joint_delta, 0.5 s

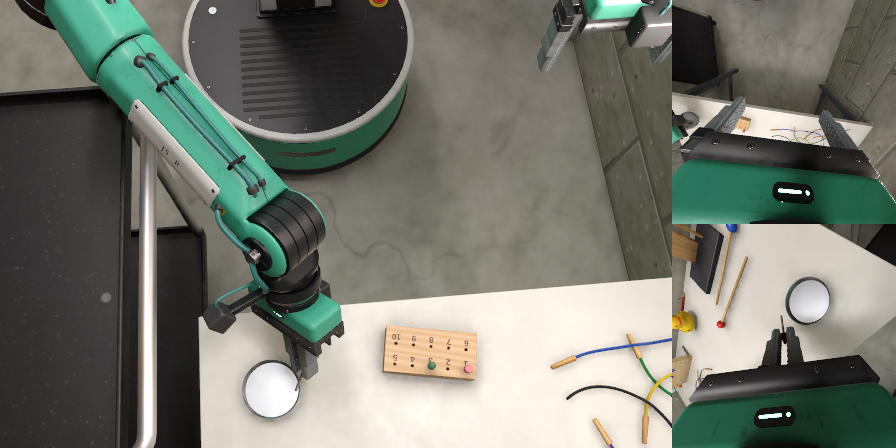R joints 101 2 -118 46 94 -52 -84, 879 -25 65, 55 4 -84, -61 -67 -43, 9. L joints 112 45 -81 81 103 -115 41, 617 317 304, 0 0 -100, 0 100 0, 110. Torso joints 461. Camera 991 1 912, -32 3 -95, 9 100 1

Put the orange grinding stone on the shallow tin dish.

R503500470492495490293498
